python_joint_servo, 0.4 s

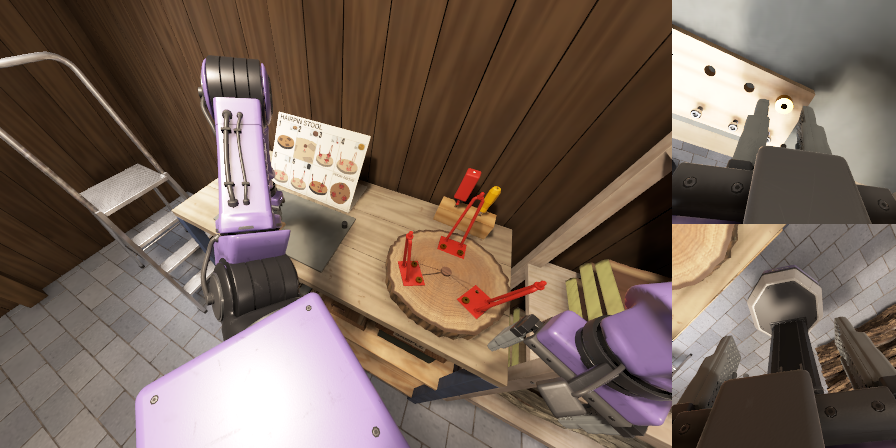R joints 139 27 66 119 104 87 -129, 356 -44 277, 0 0 -100, 0 -100 0, 94. L joints 154 43 -65 101 24 -36 -30, 193 659 56, 0 0 -100, 71 -71 0, 30. Torso joints 791. Base. Head 58 49. Camera 91 66 664, 35 56 -75, 85 -53 0
right.servo_j([2.432, 0.475, 1.144, 2.076, 1.820, 1.522, -2.257])
right.gripper.move(0.094)
left.servo_j([2.695, 0.752, -1.130, 1.766, 0.413, -0.634, -0.519])
left.gripper.move(0.030)
torso.move(0.791)
base.move(0.000, 0.000, 0.000)
head.move(1.013, 0.854)

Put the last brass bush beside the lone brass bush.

right.servo_j([2.433, 0.477, 1.144, 2.078, 1.819, 1.522, -2.258])
left.servo_j([2.665, 0.803, -1.097, 1.748, 0.399, -0.580, -0.533])
